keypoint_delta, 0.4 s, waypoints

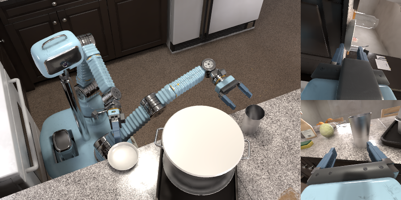R 374 1245 903, 60 11 -79, -80 1 -60, 94. L -179 1277 736, 18 5 -98, 1 -100 -5, 44. Camera 2223, -2 81 59, 100 3 0

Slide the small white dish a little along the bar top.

R500500500 L515482476500500501500500501
